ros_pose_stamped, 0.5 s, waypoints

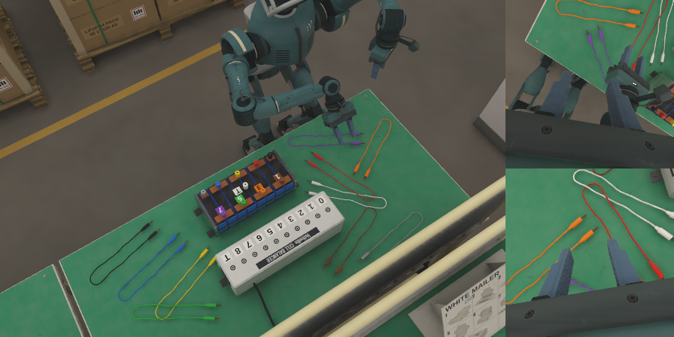R 540 -57 153, 63 1 -77, 0 -100 -2, 44. L 480 77 380, 4 -4 -100, 41 -91 6, 44. Base. Camera 1150 -761 1617, -42 21 -88, 53 85 -4
right_pose: {position: {x: 0.5399, y: -0.0571, z: 0.1526}, orientation: {x: -0.942, y: 0.004, z: -0.336, w: 0.008}}
right_gripper: {position: 0.0435}
left_pose: {position: {x: 0.4802, y: 0.0774, z: 0.3804}, orientation: {x: 0.977, y: 0.212, z: 0.014, w: 0.026}}
left_gripper: {position: 0.0435}
base: {forward: 0.0000, left: 0.0000, turn_left: 0.000}

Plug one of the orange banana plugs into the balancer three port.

right_pose: {position: {x: 0.5921, y: -0.0186, z: 0.0948}, orientation: {x: -0.832, y: 0.331, z: -0.416, w: -0.162}}
left_pose: {position: {x: 0.4977, y: 0.0752, z: 0.3687}, orientation: {x: 0.950, y: 0.308, z: -0.006, w: 0.039}}
base: {forward: -0.0001, left: -0.0002, turn_left: 0.000}
